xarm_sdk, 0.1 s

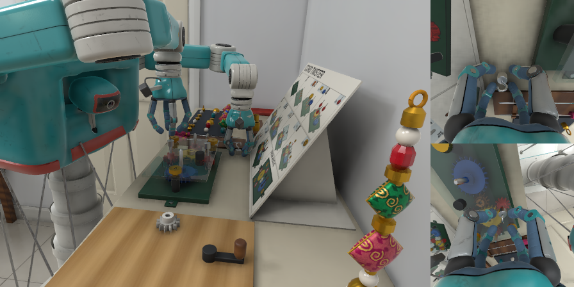R 313 9 109, 0 0 -100, -57 82 0, 31, tips 0 -22 123, 22 0 123, 0 22 123, -22 0 123. L 460 162 14, 0 0 -100, -59 -81 0, 35, tips 0 24 123, 24 0 123, 0 -24 123, -24 0 123. Base. Camera 595 -604 314, -24 91 -34, 96 27 3
right.set_servo_cartesian([312.5, 9.1, 108.5, -180.0, 0.0, -144.9])
right.set_gripper_position(207)
right.move_thumb(0.0, -22.1, 123.4)
right.move_index(22.1, 0.0, 123.0)
right.move_middle(0.0, 22.0, 123.3)
right.move_ring(-22.1, 0.0, 122.9)
left.set_servo_cartesian([460.3, 162.2, 13.7, -179.9, 0.2, -35.9])
left.set_gripper_position(233)
left.move_thumb(0.0, 23.8, 123.2)
left.move_index(23.6, 0.0, 122.9)
left.move_middle(0.0, -24.2, 122.7)
left.move_ring(-24.0, 0.0, 123.2)
base.move(0.0, 0.0, 0.0)

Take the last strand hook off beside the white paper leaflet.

right.set_servo_cartesian([312.6, 9.7, 82.2, -180.2, -0.1, -145.0])
right.set_gripper_position(209)
right.move_thumb(0.0, -22.7, 123.6)
right.move_index(22.0, 0.0, 123.5)
right.move_middle(0.0, 22.2, 123.7)
right.move_ring(-22.2, 0.0, 123.7)
left.set_servo_cartesian([460.5, 162.2, 13.5, -179.9, 0.2, -35.9])
left.set_gripper_position(234)
left.move_thumb(0.0, 24.0, 123.3)
left.move_index(23.2, 0.0, 122.3)
left.move_middle(0.0, -24.3, 122.6)
left.move_ring(-24.1, 0.0, 122.5)
base.move(0.1, 0.0, 0.0)
